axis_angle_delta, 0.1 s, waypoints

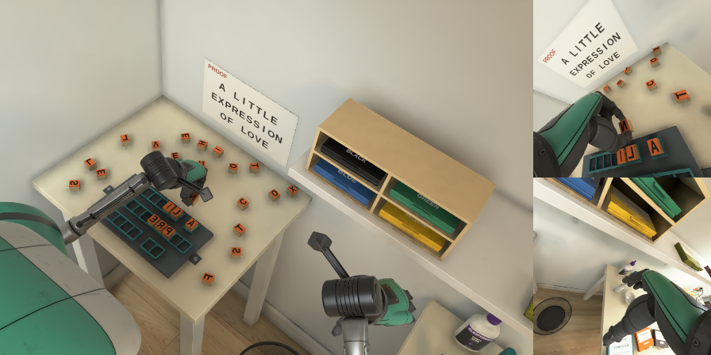R 544 -54 273, 0 0 -100, 100 0 0, 96, tips 15 -12 123, 21 106 124, 4 106 125, -13 107 122, -28 104 102. L 436 428 67, 1 0 -100, -83 -55 -1, 10, tips 16 -29 124, 16 -63 125, 6 -45 63, -10 -42 56, -22 -42 51. Base. Camera 132 -235 1060, 39 50 -77, 87 -47 13

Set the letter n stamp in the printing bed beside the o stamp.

right position: 0.0 0.0 0.0; rotation: -0.68 -0.73 -0.01 0.1
left position: -5.3 3.7 0.0; rotation: -0.02 0.17 -0.99 3.5; gripper: 0.0; thumb: 0.1 -1.2 -0.3; index: 0.2 1.3 -0.4; middle: 0.0 0.0 0.0; ring: 0.0 0.0 0.0; little: 0.1 0.1 0.1
base: -0.1 0.0 0.0
